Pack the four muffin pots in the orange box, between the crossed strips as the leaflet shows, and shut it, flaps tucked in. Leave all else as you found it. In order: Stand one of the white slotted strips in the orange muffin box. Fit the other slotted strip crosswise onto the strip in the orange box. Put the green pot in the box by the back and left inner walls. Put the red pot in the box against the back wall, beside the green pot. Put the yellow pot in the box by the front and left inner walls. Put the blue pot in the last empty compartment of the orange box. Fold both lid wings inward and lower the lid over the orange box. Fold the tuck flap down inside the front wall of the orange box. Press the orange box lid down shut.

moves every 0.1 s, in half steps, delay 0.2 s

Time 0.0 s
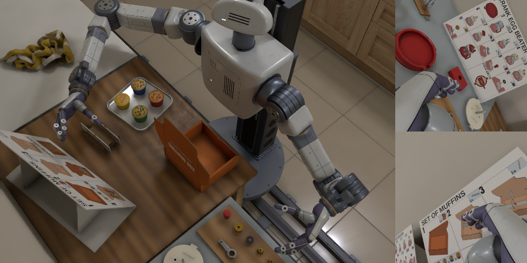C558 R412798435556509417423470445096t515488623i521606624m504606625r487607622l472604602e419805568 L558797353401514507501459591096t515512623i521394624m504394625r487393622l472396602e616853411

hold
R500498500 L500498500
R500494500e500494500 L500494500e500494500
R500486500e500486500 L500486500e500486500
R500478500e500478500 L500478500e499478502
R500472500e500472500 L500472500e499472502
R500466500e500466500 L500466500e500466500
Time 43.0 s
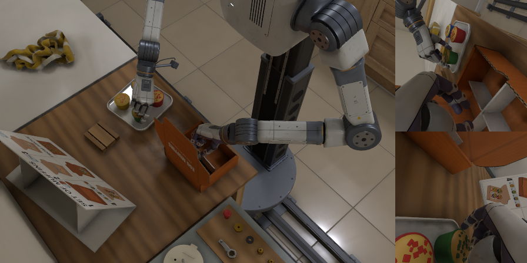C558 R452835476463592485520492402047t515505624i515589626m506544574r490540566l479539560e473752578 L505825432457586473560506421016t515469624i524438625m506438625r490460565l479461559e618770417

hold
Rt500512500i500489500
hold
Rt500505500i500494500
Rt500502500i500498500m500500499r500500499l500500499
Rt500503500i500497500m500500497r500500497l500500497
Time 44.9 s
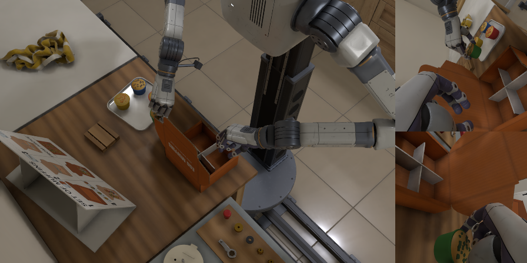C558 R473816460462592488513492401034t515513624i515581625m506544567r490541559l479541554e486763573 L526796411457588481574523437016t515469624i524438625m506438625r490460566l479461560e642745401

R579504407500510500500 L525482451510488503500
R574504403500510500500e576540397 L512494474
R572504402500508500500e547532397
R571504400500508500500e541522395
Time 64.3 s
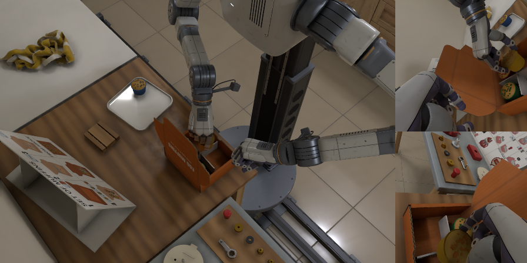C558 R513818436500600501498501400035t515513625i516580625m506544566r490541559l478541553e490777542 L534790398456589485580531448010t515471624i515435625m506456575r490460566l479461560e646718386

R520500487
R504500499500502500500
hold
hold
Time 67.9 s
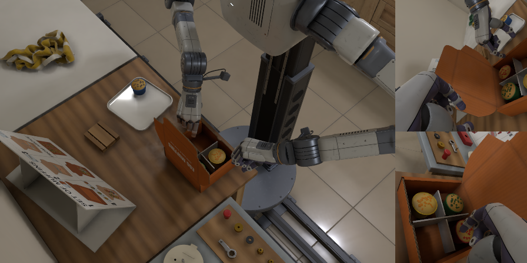C558 R498819453499600502489501401038t515510625i515583625m506544574r490540566l479539560e486771558 L533790399456589485580531448010t515471624i515435625m506456575r490460566l479461560e646718386

R413508591500508500500
R415508590500508500500
R417508590500506500500
R417506592500506500500
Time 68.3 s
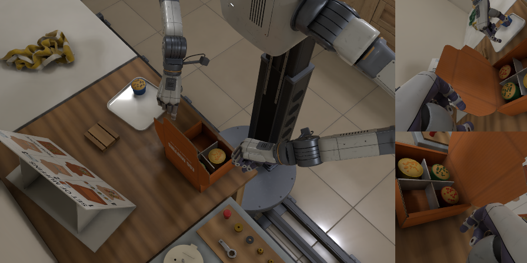C558 R482820471499600501485501401038t515510625i515583625m506544574r490540566l478539560e476756575 L533790398456589485580531448010t515471624i515435625m506456575r490460566l479461560e646718386

R415506590498508499500
R415506590498508499500
R415508590500508500500
R426506581500506500500
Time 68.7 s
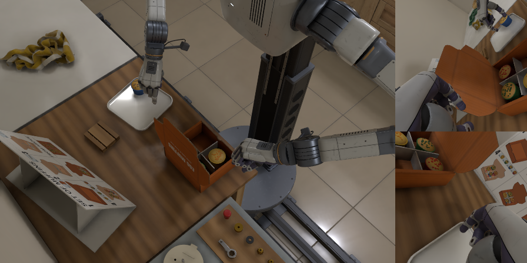C558 R465821489499600501480500402038t515510625i515583625m506544574r490540566l478539560e468738587 L533790398456589485580531448010t515471624i515435625m506456575r490460566l479461560e646718386

R440506564
R463504541500504500500
R482502518
hold
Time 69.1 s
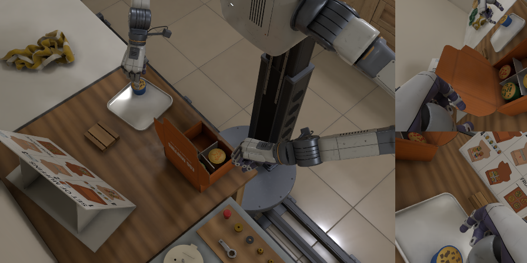C558 R450823505500600500476500403038t515510625i515583625m506544574r490540566l478539560e462722591 L533790398456589485580531448010t515471624i515435625m506456575r490460566l479461560e646718386

hold
hold
hold
R502514501t500494499i500506500
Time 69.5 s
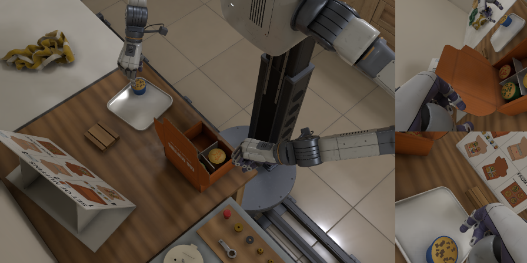C558 R448823507500600500475500403038t515510625i515583625m506544574r490540566l478539560e462720591 L534790398456589485580531448010t515471624i515435625m506456575r490460566l479461560e646718386

R502528501
R502538501t500495500
R501540498
R500544500
R500542500
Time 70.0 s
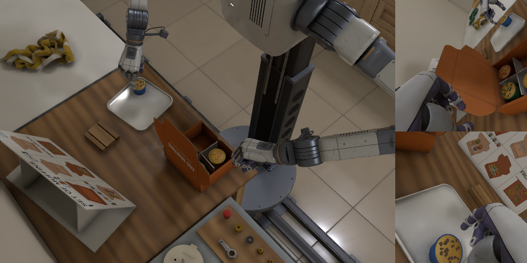C558 R448827507500600500475500403046t515505624i515588625m506544574r490540566l478539560e463724591 L534790398456589485580531448010t515471624i515435625m506456575r490460566l479461560e646718386

R500526500
hold
hold
hold
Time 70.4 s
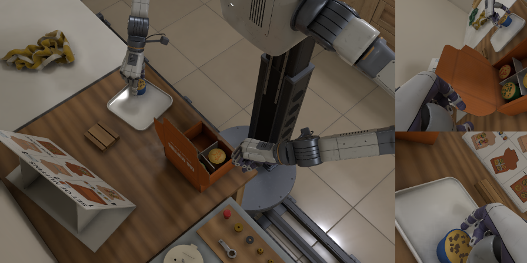C558 R448835507500600500475500403047t515504625i515589625m506544574r490540566l478539560e464730589 L533790398456589485580531448010t515471624i515435625m506456575r490460566l479461560e646718386

Rt500510500i500488500
hold
Rt500510500i500495500
Rt500498500i500499500
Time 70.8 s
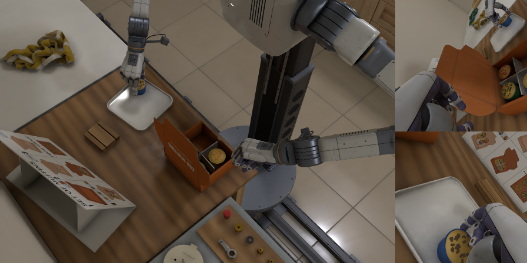C558 R448835507500600500475500403044t515506625i515586625m506544574r490540566l478539560e464730589 L534790398456589485580531448010t515471624i515435625m506456575r490460566l479461560e646718386

Rt500502500i500495500m500500498r500500498l500501498
Rt500501500i500493500m500500497r500500497l501500497
R500486500t500505500m500500497l501500497
R500462500t500506499i500494499m500500497r500500497l501500497
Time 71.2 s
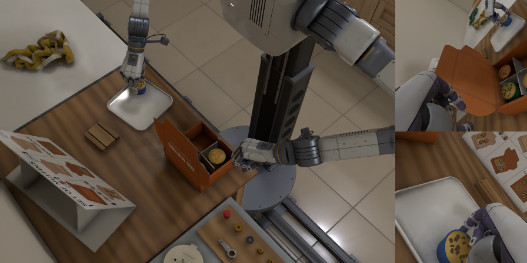C558 R448835507500600500475500403036t515511625i515579625m506544573r490540565l478539559e464730589 L533790398456589485580531448010t515471624i515435625m506456575r490460566l479461560e646718386

R500438500t500507499m500500497r500500497
R503424497m500500497l500501498
R516428482501498498500m500500497r500501498
R539444459501496498500
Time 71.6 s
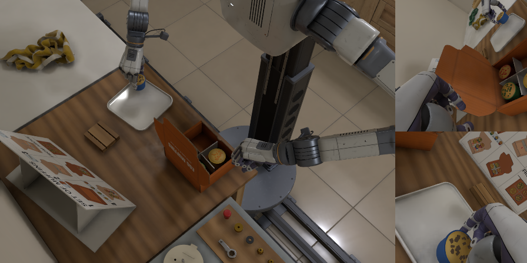C558 R448827507499600500475500403035t515511624i515578625m506544569r490540561l479539555e463725591 L533790398456589485580531448010t515471624i515435625m506456575r490460566l479461560e646718386

R560466438500494500500
R574486426500492500500
R577498421500492500500
R581502415500490500500
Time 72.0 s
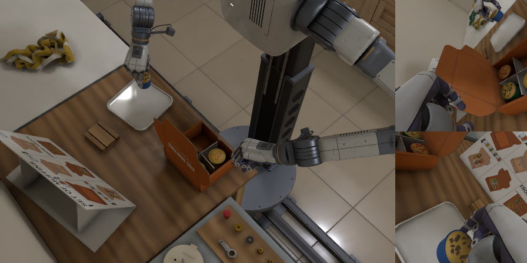C558 R456817498500600500478500403035t515511624i515578625m506544567r491541560l479540554e463722591 L533790398456589485580531448010t515471624i515435625m506456575r490460566l479461560e646718386

R581502415500490500500e531596457
R581502417498492499500e534594449
R581504417498492499500
R580504419500492500500
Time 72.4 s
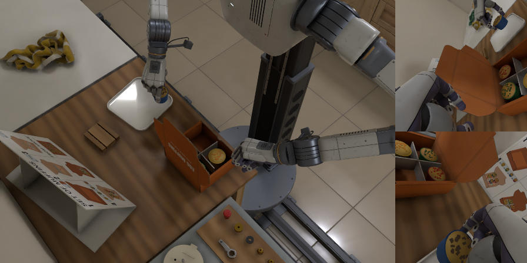C558 R473817482500600501484501401035t515511624i515578625m506544567r491541560l479540554e469741585 L534790398456589485580531448010t515471624i515435625m506456575r490460566l479461560e646718386

R579502417500492500500
R581502417500492500500
R581502417500492500500
R581502417500492500500
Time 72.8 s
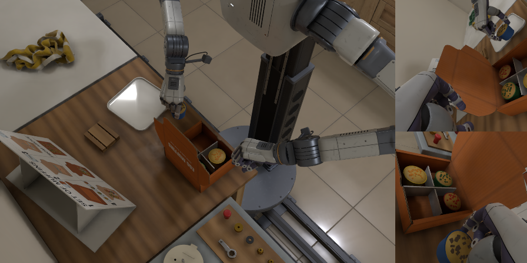C558 R488818465500600500489500401035t515511624i515578625m506544567r491541560l479540554e477759573 L533790398456589485580531448010t515471624i515435625m506456575r490460566l479461560e646718386

R569502428500492500500
R554502445
R533502466500496500500
hold
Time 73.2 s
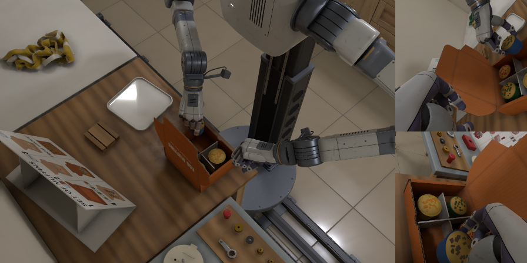C558 R503818450499600501495501400035t515511624i515578625m506544567r491541560l479540554e487772557 L534790398456589485580531448010t515471624i515435625m506456575r490460566l479461560e646718386

R503500497
R499500502498500499500
hold
hold
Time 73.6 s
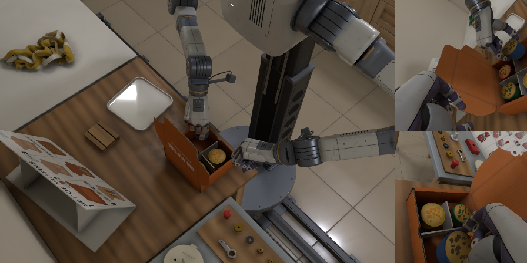C558 R506819447499600501496501400035t515511624i515578625m506544567r491541560l479540554e490775552 L533790398456589485580531448010t515471624i515435625m506456575r490460566l479461560e646718386

R500518500499502502500
R501540498499504504500
R501554498
R501554498498502501500
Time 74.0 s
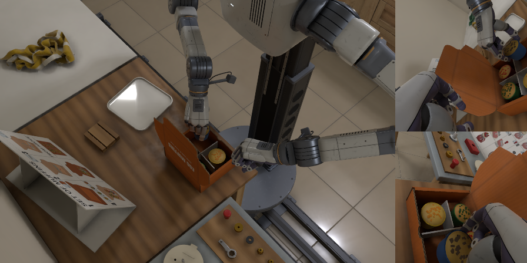C558 R506821447499600500495500400035t515511624i515578625m506544567r491541560l479540554e490774552 L533790398456589485580531448010t515471624i515435625m506456575r490460566l479461560e646718386

R500550500t499506500i501494500m500500499r499501499l500501499
R500546500
R500534500
R500524500
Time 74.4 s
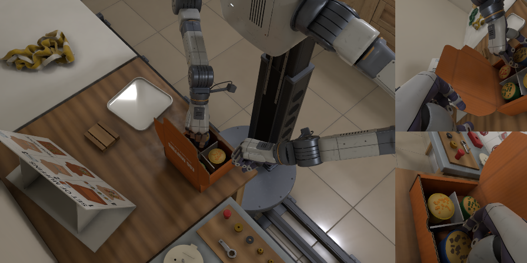C558 R506831447498600499494498400035t515511624i515578625m506544566r490542559l479541554e493775553 L533790398456589485580531448010t515471624i515435625m506456575r490460566l479461560e646718386

R500510500
R500504500
hold
hold
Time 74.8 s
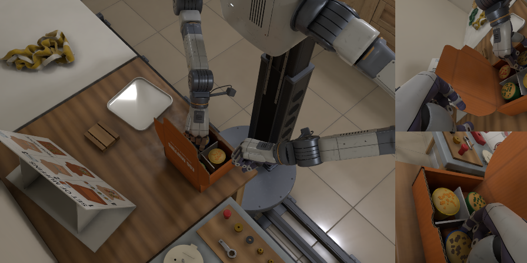C558 R506835447498600498494498400035t514511624i515578625m506544566r490542559l478541554e494776552 L534790398456589485580531448010t515471624i515435625m506456575r490460566l479461560e646718386

Rt500503500i500497500
Rt500499500i500499500
Rt500498500i500502500
Rt500497500i500503500
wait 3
Rt500498500
R500490500
R500474500t501498500
R500456500t501498500e487496502
R500444500
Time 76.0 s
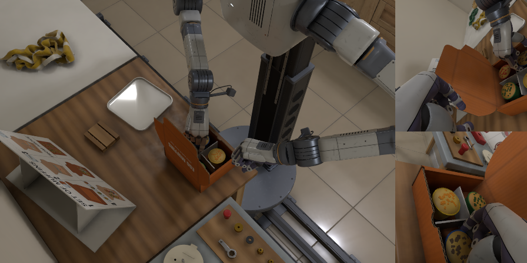C558 R506835447498600499494499400039t513508625i515582626m506544566r490542559l478541554e494776552 L533790398456589485580531448010t515471624i515435625m506456575r490460566l479461560e646718386

R500442500t500502500i500502500m500500503r500500502l500499502
R500452500t501503500m500500506l500499504
R500468500m500500506
Rm500500505r500500502l501499503
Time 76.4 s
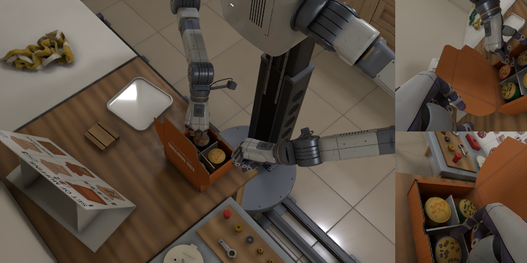C558 R506825447498600498494498400041t514507625i515582626m506544567r490542559l478541554e492775553 L533790398456589485580531448010t515471624i515435625m506456575r490460566l479461560e646718386

R500496500l501499502
Rr500500502
Rr500500502l500500501
R498498501500498500500t500505500i500494500r500499504l500500501
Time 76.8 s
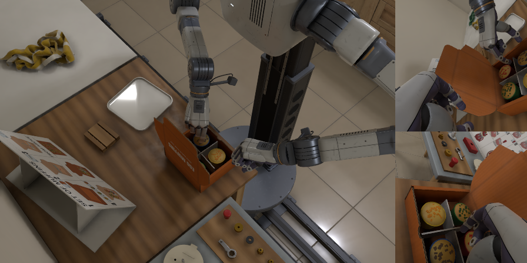C558 R506821447498600498494498400039t515510625i515583626m506544574r490542563l479539559e491775553 L533790398456589485580531448010t515471624i515435625m506456575r490460566l479461560e646718386

R490482505496486501500t500511500i500488500 L494500498499508502500
R482462511489474503500t500511500i500488500r500499502 L489500495499518502500
R470442516482460503500t500510500i500487500 L481498492499528504500
R463432518480452505500t500510500i500494500 L475496493501536504500
R458426521478448504500t500508500i500494500 L473496492501540504500
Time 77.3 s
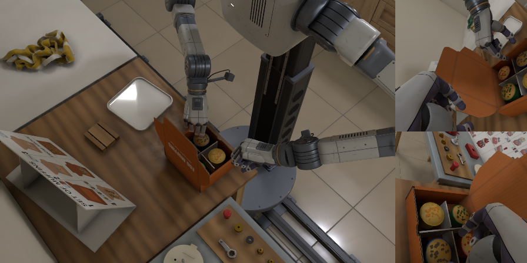C558 R505817447497600495502495400025t515519625i515573626m506544574r490540566l478539560e486772555 L533790398455588487577531444010t515471624i515435625m506456575r490460566l479461560e645720386

R460426522478446504500t500503499i500494499r500500499l501500499 L471496492500542506500
R461428520479444502500t500503500i500497500l501500500 L474496490500540506500
R459432517479446502500 L473498492501540504500
R457444510480450503500i500501500 L476498491501538504500
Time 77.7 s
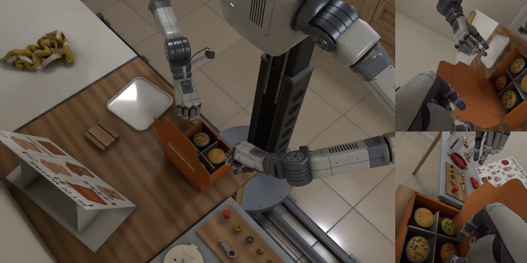C558 R497803451498598480537482409011t515528624i515565626m506544574r490540566l479539559e463758560 L527789397450587499558533426010t515471624i515435625m506456575r490460566l479461560e641733389

R455458504480452503500e440420493 L476498491501538504500
R452474494480454503500e467458490 L477498493501536504500
R450484487479452502500e486490485 L475498493499536504500
R447490482479450502500 L475498493499538504500
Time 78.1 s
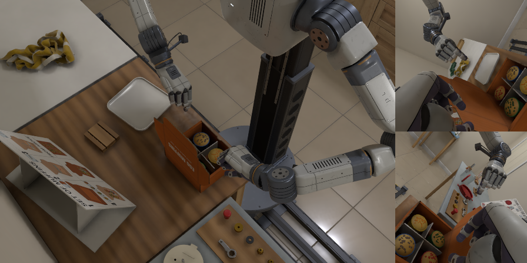C558 R490792453505594467566472431009t515530625i515564625m506544574r490540566l479539559e446738561 L522789396448585514535535413010t515471624i515435625m506456575r490460566l479461560e630743386

R446490478477448501500 L474496490499540504500
R442494477477446501500 L471498492501540504500
R442494477476446503500 L473498492501538502500
R448496478478452504500 L477498493501532502500
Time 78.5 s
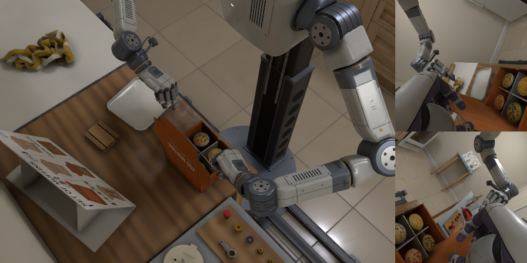C558 R479789450516589457585465461009t515530625i515564625m506544574r490540566l479539559e444738556 L517788395451583527510536407010t515471624i515435625m506456575r490460566l479461560e616749382

R461496482484462504500 L483498495499524502500
R478498491491476502500 L490498497499514502500
R490498497
R498500501
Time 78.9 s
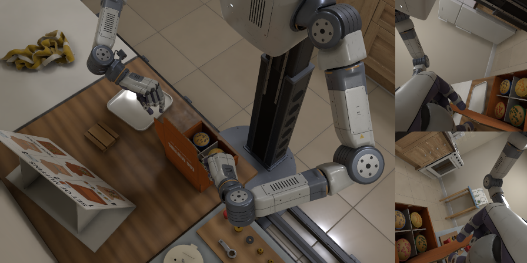C558 R470788445530582452593463496009t515530625i515564625m506544574r490540566l479539559e442742545 L513788394456582538488536408010t515471624i515435625m506456575r490460566l479461560e603752379

hold
R500500500500500500500
hold
hold
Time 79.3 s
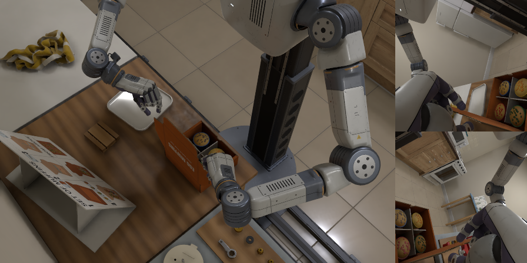C558 R468787445532582452593464501009t515530625i515564625m506544574r490540566l479539559e442742543 L512787394457582539486536408010t515471624i515435625m506456575r490460566l479461560e601752379

Re509512498
Re521530498
Re532542497
Re535546496
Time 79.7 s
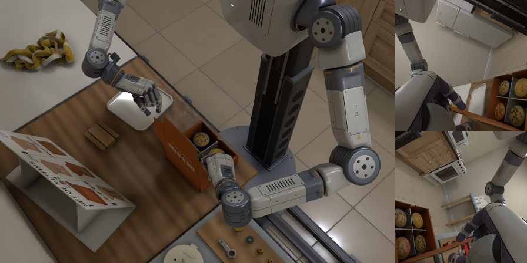C558 R468787445532582452593464501009t515530625i515564625m506544574r490540566l479539559e442743543 L512787394457582539486536408010t515471624i515435625m506456575r490460566l479461560e601752379

Re538546492
Re538546490
Re536540490
hold
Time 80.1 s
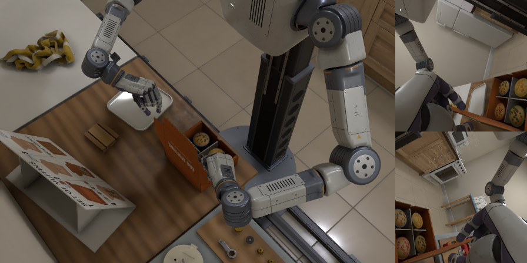C558 R468788445532581452593464501009t515530625i515564625m506544574r490540566l479539559e449752542 L512787394457582539486536408010t515471624i515435625m506456575r490460566l479461560e601752379

L500500500
hold
hold
R507522490 L491522508500502500500
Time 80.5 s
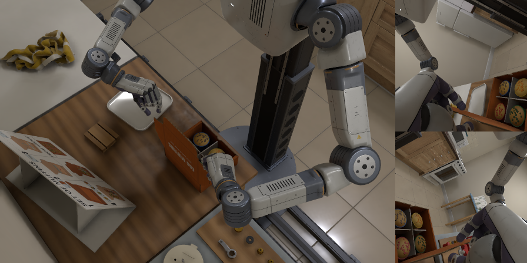C558 R468788445532582452593464501009t515530625i515564625m506544574r490540566l479539559e454757541 L512787394457582539486536408010t515471624i515435625m506456575r490460566l479461560e601752379

R514540479 L483542516
R519550477503506497500 L479550521503496497500
R514540481506514493500 L482540518506486493500
R511524491510530488500 L490526512510470488500e523508513
R507508498511544484500 L500510508515456486500
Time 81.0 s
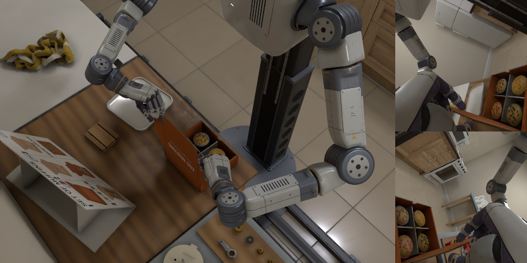C558 R470794442532582452593463499009t515530625i515564625m506544574r490540566l479539559e456759538 L510793396457582539486537408010t515471624i515435625m506456575r490460566l479461560e598755381

R505500504514552481500 L505500504517448484500
R505498504514552479500 L505498504517448484500
R507500504513554483500 L505498506515446486500
R511500505510556488500 L506500508510444488500i500501500
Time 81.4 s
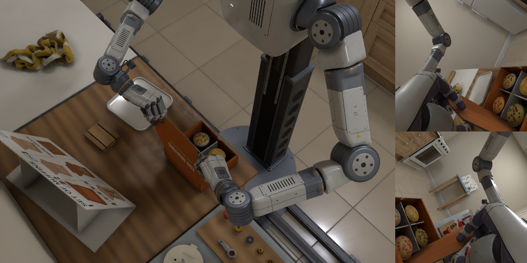C558 R472797440528582451585455473009t515530625i515564625m506544574r490540566l479539559e461762544 L509797398455582535514545412010t515471624i515435625m506456575r490460566l479461560e605756384

R517500507507556492500 L510500515507444490500
R519500508506556493500t503500499i499500500 L511500518507444492500t503499500i499501500
R519500506506558493500t504501499 L509500519506442493500t504499500e569476527
R520500502506558493500t506501499 L506500516506442493500t505498500
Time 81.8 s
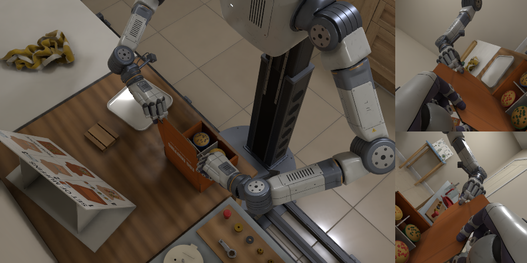C558 R473797441517584449564451441011t512529625i516564625m506544574r490540566l479539559e468763557 L510797399452584524549549428011t512472624i516435626m506456575r490460566l479461560e619755390

R521500500504556493500t506502500 L505502518506444493500t506498500
R519500499502554492500t507502500e609540518 L503502518507446496500
R515500498500546492500e627548502 L502500515507454498500t507498500i499502499
R511500499502536494500t507503500e617540491 L500500513506466500500t507498500
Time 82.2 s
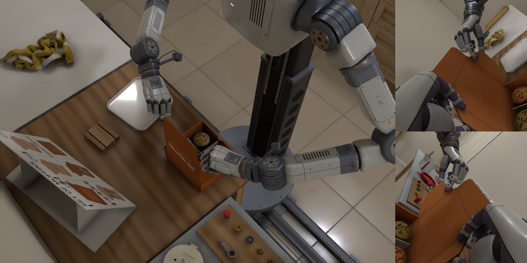C558 R477797442501586449534452420011t512528624i515564625m506544574r490540566l479539559e477763566 L511797402450586509575548454011t512472624i515435626m506456575r490460566l479461560e631750394

R504500499503522497500t507503500i499501500 L500500506504480499500t507498500
Rt508503500 Lt507497500
Lt507497500
R498502499t507503500 L499500498500498500500
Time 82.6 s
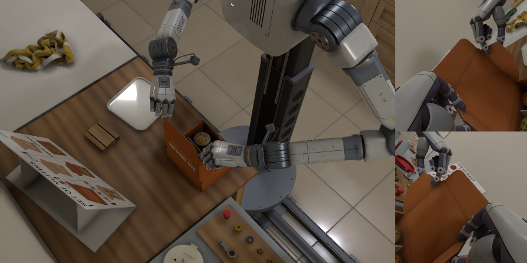C558 R479797442491586450511451413011t513528624i515564625m506544574r490540566l479539559e498770566 L511797404449586500584549475011t514472624i515435625m506456575r490460566l479461560e635750399

Rt507502500
hold
Ri499499500
R502500501t504506500i500494500 L499502502t504493500i500506500
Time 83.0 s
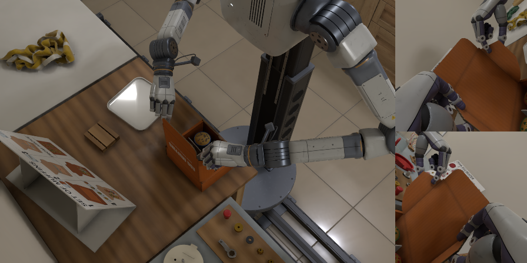C558 R479797442491586451510451413010t515530624i515566626m506544574r490540566l479539559e498771565 L511797404450586499584549476010t515471625i515435625m506456575r490460566l479461560e635751400

R508502502499502504500t501505500 L504502509498498501500t501494500i500505500
R516502503498502508500t500505500i500493500 L508502517493498504500t501493500i501506500
R524504503497502512500t501507499i501491499 L506504523488496507500t501492499i501508499
R525504499494504515500t502508499i501491499 L503502524485496508500t502491499i501507500
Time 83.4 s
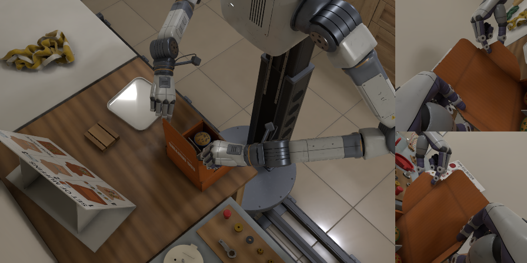C558 R479797442491586451511451413009t515531625i515565626m506544574r490540566l479539559e499771566 L511797404449586499584549476009t514470625i515435626m506456575r490460566l479461560e635751401

R526502495492504519500t503508499i501492499 L499502525483496509500t502491499i500506500
R525502493492504521500t503502500i501494500 L497502524482496511500t503497499i501506500
R523502492493502517500t503506498i501496498 L496502522485496510500t503494498i501505499
R517502492494502513500t503512496i501491496m500500498r500500498l500500498 L497500518487498509500t503488496i502509496m500500498r500499498l500500499
